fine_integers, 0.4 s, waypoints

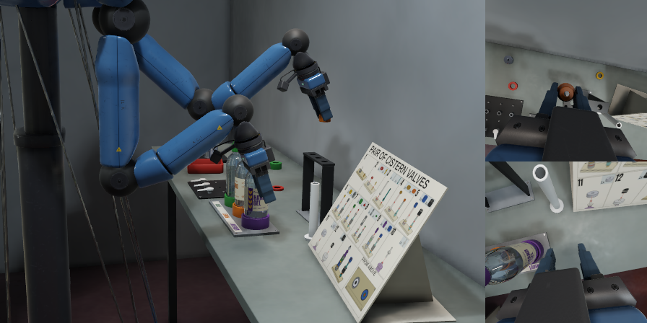R 419 -249 950, 33 -2 -94, -5 -100 0, 46. L 661 -9 1108, 42 -1 -91, 0 -100 1, 32. Base. Camera -34 -1697 1383, 25 94 -23, 97 -26 2
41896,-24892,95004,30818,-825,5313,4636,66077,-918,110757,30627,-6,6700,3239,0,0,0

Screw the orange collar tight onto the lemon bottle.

41519,-24941,95178,30811,-827,5405,4636,65621,-985,111067,30613,-10,6798,2642,-10371,-1617,-21
